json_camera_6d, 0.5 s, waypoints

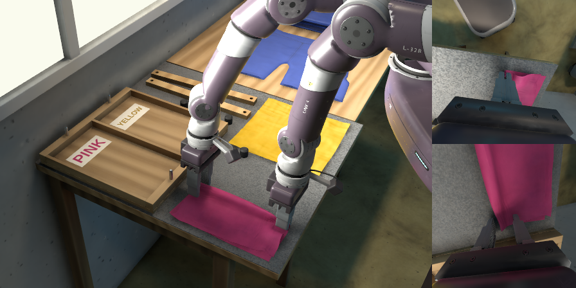R -39 96 1193, -7 82 57, -51 47 -73, 39. L 147 167 1109, -5 79 61, -51 50 -70, 3. Base. Camera 849, 2 -77 -63
{"right": {"position": [-0.039, 0.096, 1.193], "rotation": [0.859, 0.342, -0.381, -0.507, 0.466, -0.725], "gripper": 0.039}, "left": {"position": [0.147, 0.167, 1.109], "rotation": [0.859, 0.343, -0.381, -0.510, 0.501, -0.699], "gripper": 0.003}, "base": [0.000, 0.000, 0.000]}

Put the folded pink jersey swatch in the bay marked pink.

{"right": {"position": [-0.039, 0.101, 1.197], "rotation": [0.859, 0.341, -0.382, -0.507, 0.466, -0.725], "gripper": 0.028}, "left": {"position": [0.147, 0.167, 1.109], "rotation": [0.859, 0.343, -0.381, -0.510, 0.501, -0.699], "gripper": 0.002}, "base": [0.000, 0.000, 0.000]}
